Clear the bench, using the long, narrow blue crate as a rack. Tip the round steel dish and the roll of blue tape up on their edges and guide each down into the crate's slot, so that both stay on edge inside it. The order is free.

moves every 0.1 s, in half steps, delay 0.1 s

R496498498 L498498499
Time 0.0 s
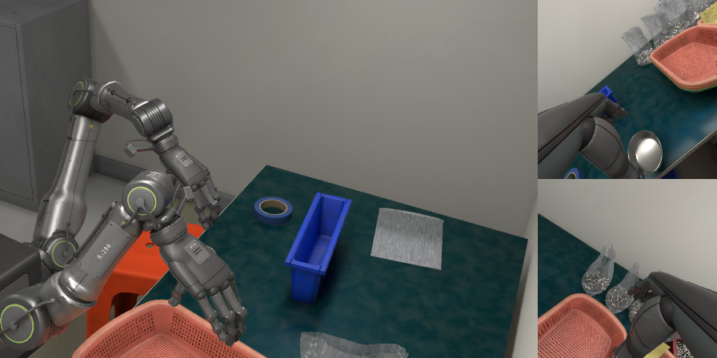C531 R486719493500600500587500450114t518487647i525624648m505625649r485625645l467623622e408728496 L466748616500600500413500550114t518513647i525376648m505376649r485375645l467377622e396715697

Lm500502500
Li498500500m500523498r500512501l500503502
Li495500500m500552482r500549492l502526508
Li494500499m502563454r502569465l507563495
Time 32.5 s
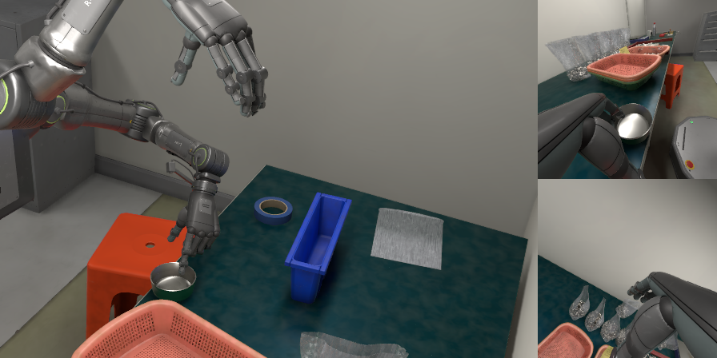C531 R486610493500600500587500450114t518487647i525624648m505625649r485625645l467623622e408620496 L463779613463592488470500595083t518513647i518377648m508448588r488452578l475453571e422737708

L537528507
L545510508501496498500
L551500509501496498500
L556498509501494498500
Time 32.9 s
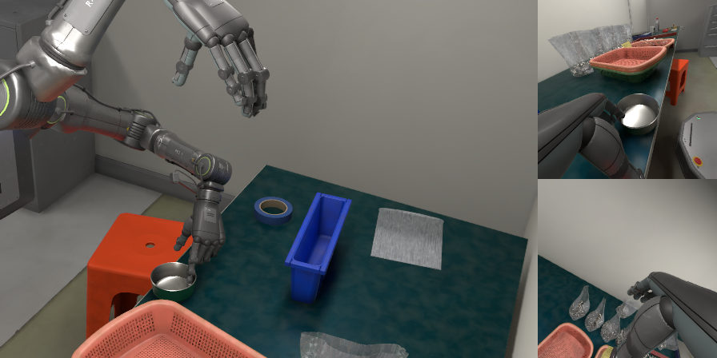C531 R486610493500600500587500450114t518487647i525624648m505625649r485625645l467623622e408620496 L468785614464593488468500595083t518513647i518377648m508448588r488452578l475453571e423740706

L556498509
L556496509500496500500
L547488509501496503500i500498499
L529464505499496506500
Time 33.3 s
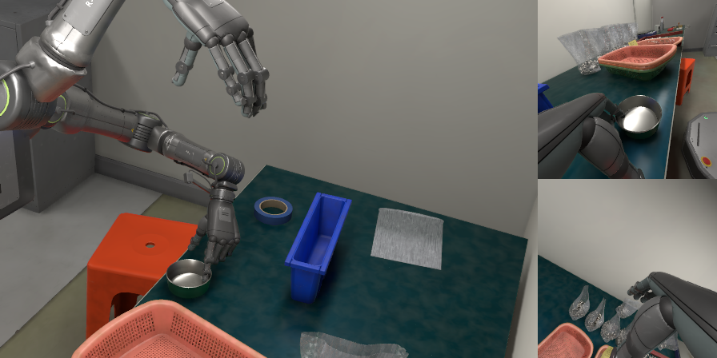C531 R486610493500600500587500450114t518487647i525624648m505625649r485625645l467623622e408620496 L479785616465593487466500594082t518513647i518377648m508448588r488452578l475453571e428740703

L511444501497496512500i500497499
L500432496495496515500
L502440492491494522500
L515464483488494530500i500499500
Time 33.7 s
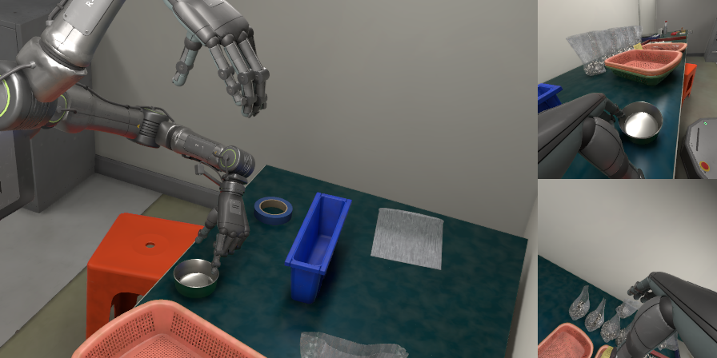C531 R486610493500600500587500450114t518487647i525624648m505625649r485625645l467623622e408620496 L482776616459590484463500593083t518513647i518376648m508448588r488452578l475453571e433734704

L530486475484494537500
L537500469482496542500i500501500
L541504466481496544500
L540504468482496542500
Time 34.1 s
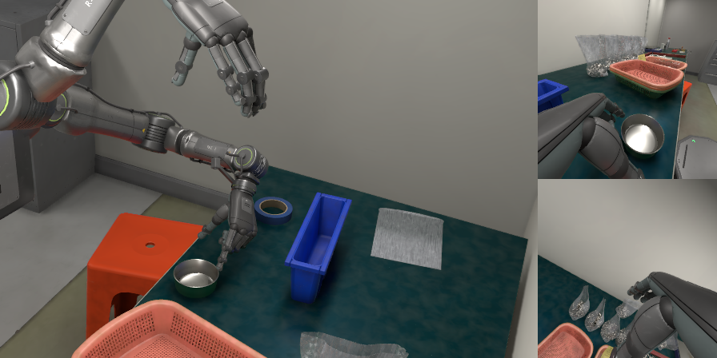C531 R486610493500600500587500450114t518487647i525624648m505625649r485625645l467623622e408620496 L485773613444579476461500592083t518513647i518376648m508448588r488452578l475453571e438739697

L535504470483496539500
L526502475485496531500
L518502482490498522500
L508500488
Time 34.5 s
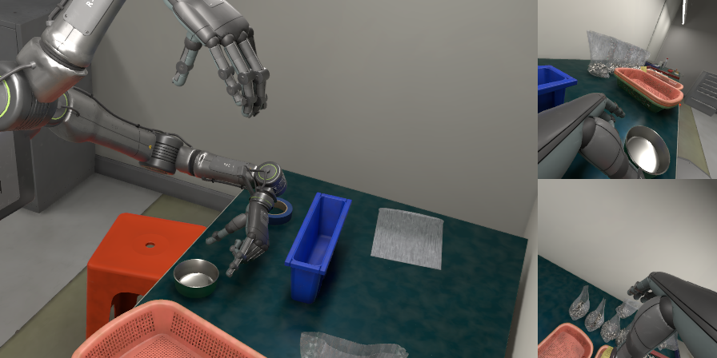C531 R486610493500600500587500450114t518487647i525624648m505625649r485625645l467623622e408620496 L491773607427559466458500591083t518513647i518376648m508448588r488452578l475453571e445748682

L503498495497500505500
hold
hold
hold
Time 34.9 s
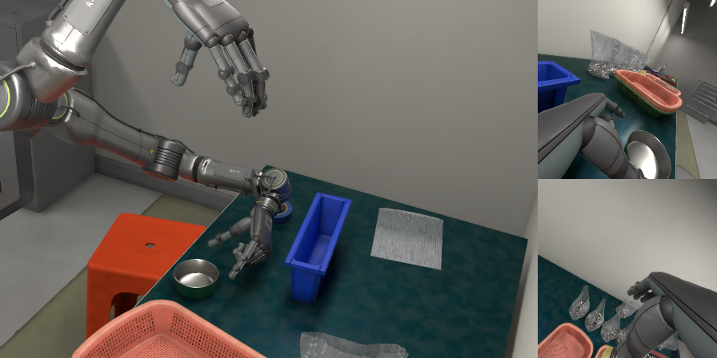C531 R486610493500600500587500450114t518487647i525624648m505625649r485625645l467623622e408620496 L492773606425555465458500591083t518513647i518376648m508448588r488452578l475453571e446748680

hold
hold
L500498500
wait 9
L490516497501502498500
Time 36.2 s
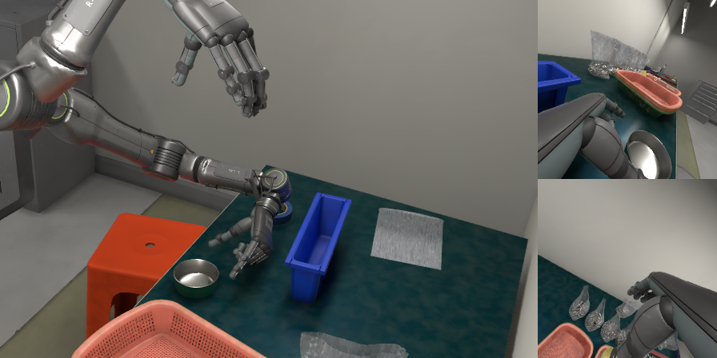C531 R486610493500600500587500450114t518487647i525624648m505625649r485625645l467623622e408620496 L493773606425556465458500591083t518513647i518376648m508448588r488452578l475453571e446748680

L480538495501504498500
L472558493500506500500
L469562491500508500500
L465550490
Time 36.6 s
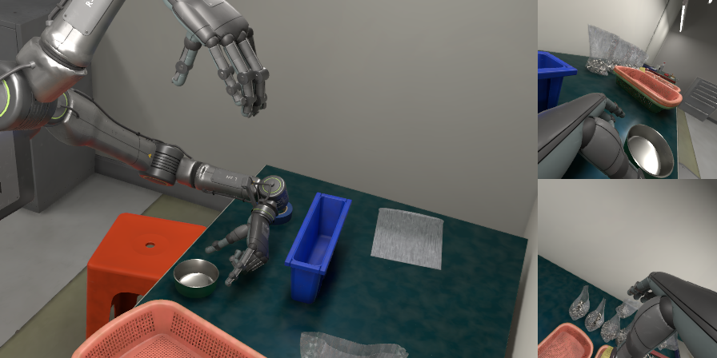C531 R486610493500600500587500450114t518487647i525624648m505625649r485625645l467623622e408620496 L490780605424556467460500592083t518513647i518376648m508448588r488452578l475453571e444751678

L461532488
L466514488
L471504490500502500500
L481498493
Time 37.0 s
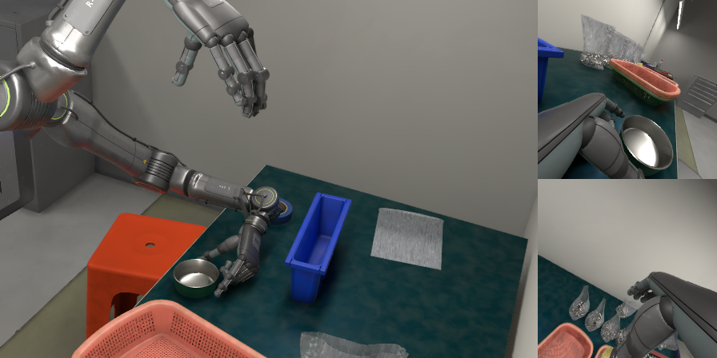C531 R486610493500600500587500450114t518487647i525624648m505625649r485625645l467623622e408620496 L484786603423556469462500593083t518513647i518376648m508448588r488452578l475453571e440756677

hold
hold
Lt501498501i500507502
Lt500495501i500511501
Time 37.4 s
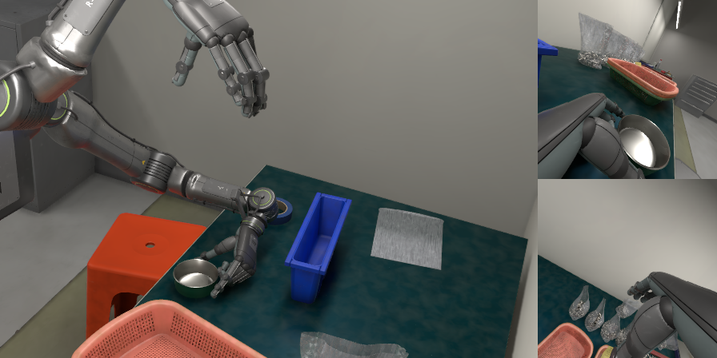C531 R486610493500600500587500450114t518487647i525624648m505625649r485625645l467623622e408620496 L483786603423556469463500593083t518513647i518376648m508448588r488452578l475453571e439756677

L496498498t500492501i500513501
Lt500490501i500511500
Lt500490500i500510500
Lt500500501i500502501
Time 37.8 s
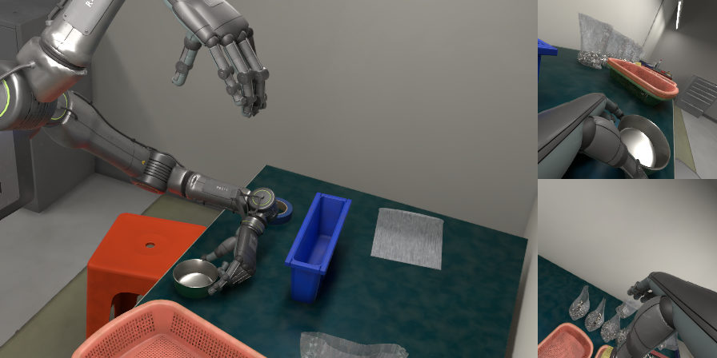C531 R486610493500600500587500450114t518487647i525624648m505625649r485625645l467623622e408620496 L483786603423556469463500593068t518505648i518391649m508448588r488452578l475453571e439757677

Li500504501m500500498r500500499l500500498
Lt500502500i500505501m500500496r500500496l500500497
Lt500496501i500508500l501500497
Lm500500496r500500497l501499497
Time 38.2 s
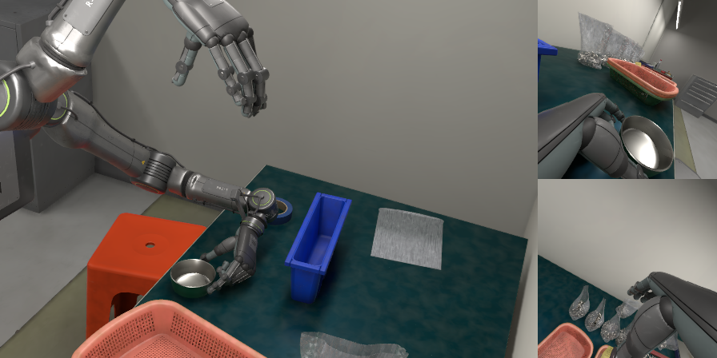C531 R486610493500600500587500450114t518487647i525624648m505625649r485625645l467623622e408620496 L483786603423556469463500593065t518505649i518397650m508448585r488452576l474453569e439757677

Lm500500496r500500497l501499497
Lt500496500m500500496r500500497l500499497
Lm500500496r500499497l500500497
L496496500i501503500m500500496r500499497l500499497
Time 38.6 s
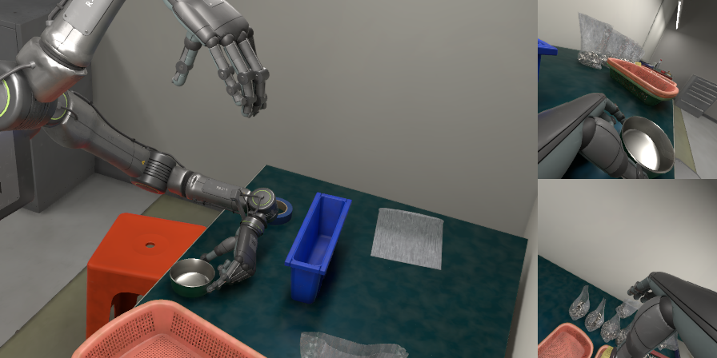C531 R486610493500600500587500450114t518487647i525624648m505625649r485625645l467623622e408620496 L483786603423556469463500593061t517502649i518399650m508448580r488452572l475452565e439757677

Lt501496500i500504499m500499497r500499497
L494496499i500504500r500499498
Lt501495501i500505500r500499498
L495498497t501494500i501506500
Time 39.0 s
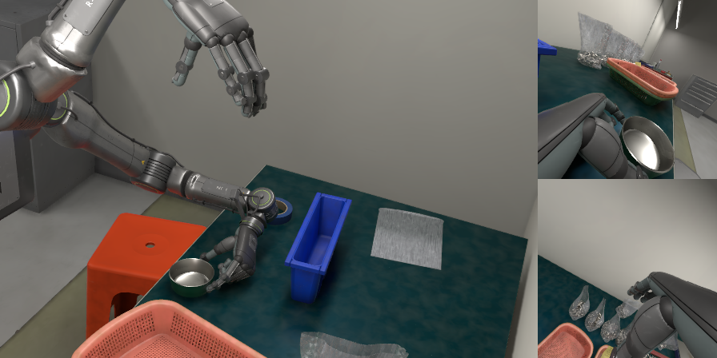C531 R486610493500600500587500450114t518487647i525624648m505625649r485625645l467623622e408620496 L482786603423556469463500593061t517502649i518400649m508447577r488450569l474451563e439757677

hold
L495498497
Lt500493501i500506500
Li500507500
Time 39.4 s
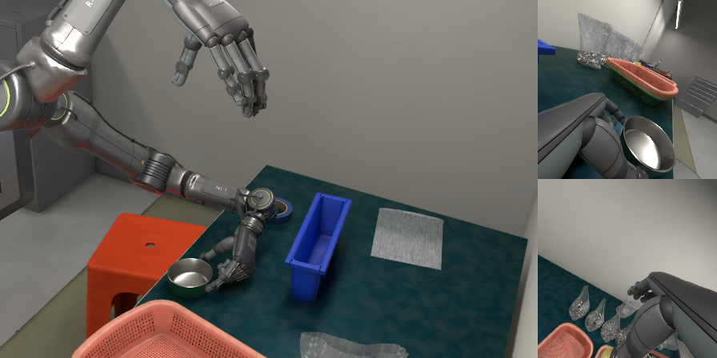C531 R486610493500600500587500450114t518487647i525624648m505625649r485625645l467623622e408620496 L482786602423556469463500593059t518501648i518401649m508447577r488450568l474451562e439757677

Lt501493501
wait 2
Lt500497500i500503500
Lt499500500i500501500
Lt500501500i500499500
hold
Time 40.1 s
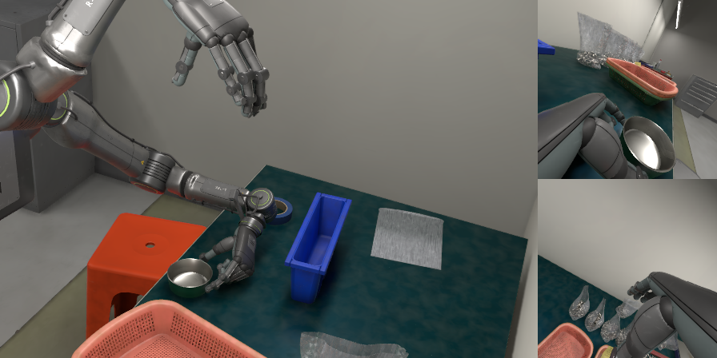C531 R486610493500600500587500450114t518487647i525624648m505625649r485625645l467623622e408620496 L482786602423556469463500593060t517501648i518401649m508447577r488450568l474451562e438757677

Lt500501500i500499500
Li500498500
Lt500505500i500495500m500500501r500500501
Lt501508499i500488500m500501505r500501502l500500503
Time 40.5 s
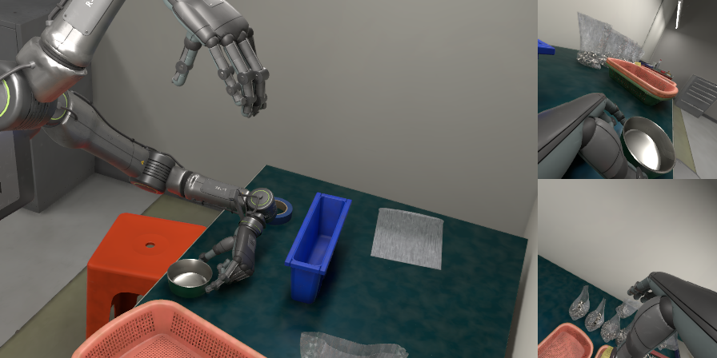C531 R486610493500600500587500450114t518487647i525624648m505625649r485625645l467623622e408620496 L482786602423556469463500593063t517503648i518399649m508447577r488450568l474451562e438757677

Lt501508499i500483500m500500507r500504504l500501504
Lm500500507r500501507
Li500491499m500500506r500500505
Lr500499504l500500502
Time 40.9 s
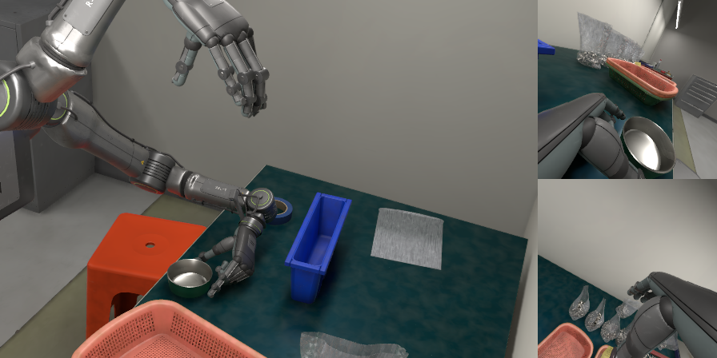C531 R486610493500600500587500450114t518487647i525624648m505625649r485625645l467623622e408620496 L482786602423556469463500593081t518512647i518381649m508448585r489453574l474452566e438757677

Lr500500503
Lm500500501l500500502
Lr500500502l500500502
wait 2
Lt500499500l501501502
hold
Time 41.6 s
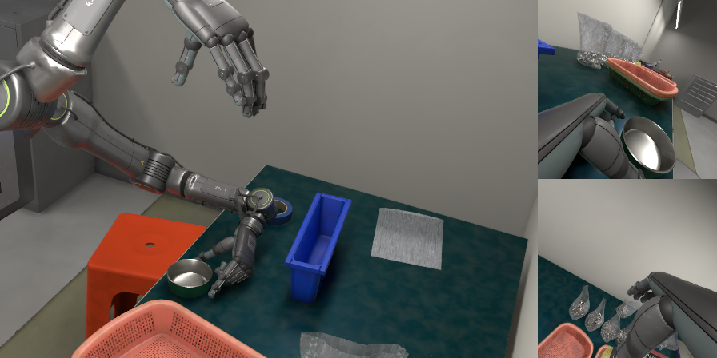C531 R486610493500600500587500450114t518487647i525624648m505625649r485625645l467623622e408620496 L482786602423556469463500593081t518512647i518379649m508448588r489452579l474453570e438757677

Ll501501501
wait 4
L495498502
L490498506
L485498508
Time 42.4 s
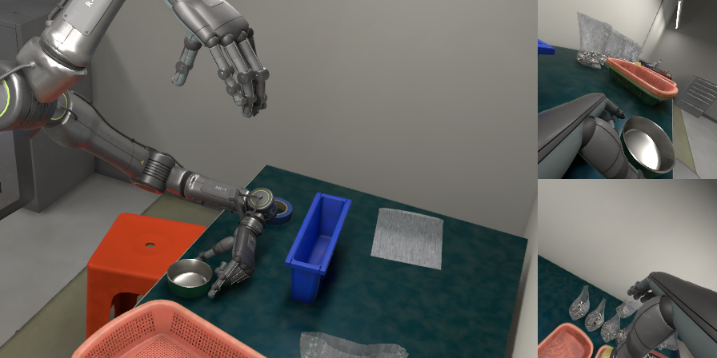C531 R486610493500600500587500450114t518487647i525624648m505625649r485625645l467623622e408620496 L482786603423556469463500593080t518512647i518379649m508448588r489452579l475454571e438757677

L481496506
L479496501
L479496497
L485498495
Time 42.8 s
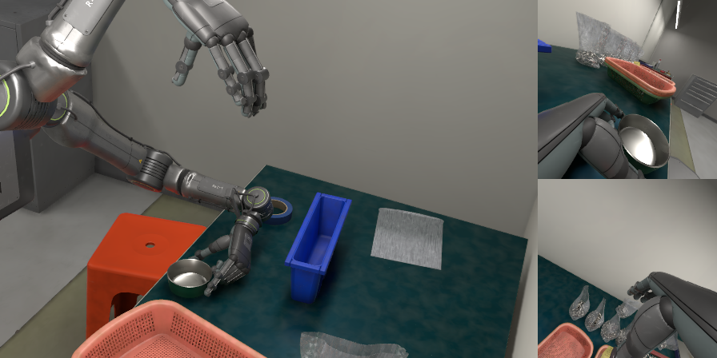C531 R486610493500600500587500450114t518487647i525624648m505625649r485625645l467623622e408620496 L479786603423556469463500593080t518512647i518379649m508448588r489452579l475454571e436757680

hold
hold
L496498500
Lt500493501i500504500
Lt500489501i500507500
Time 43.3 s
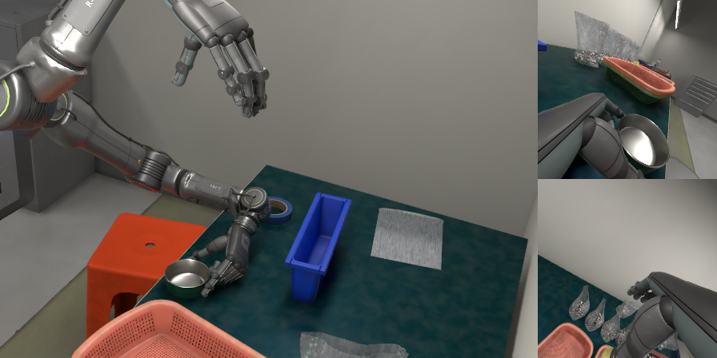C531 R486610493500600500587500450114t518487647i525624648m505625649r485625645l467623622e408620496 L478786603423556469463500593080t518512647i518379649m508448588r489452579l475454571e435757680

Lt500487501i500509500
Lt500489500i500507499
Lt500489500i500508500
Lt500499500i500501500
